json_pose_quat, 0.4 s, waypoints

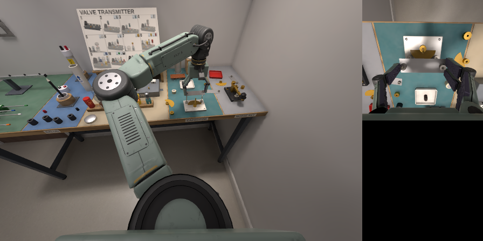R 766 -82 92, 0 0 -100, -10 99 0, 99. Base. Camera 233 -1 483, 64 -1 -76, -1 -100 0
{"arm": {"position": [0.766, -0.082, 0.092], "rotation": [0.002, -0.050, 0.999, 0.000], "gripper": 0.099}, "base": [0.000, 0.000, 0.000]}

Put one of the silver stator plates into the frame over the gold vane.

{"arm": {"position": [0.766, -0.082, 0.084], "gripper": 0.085}}
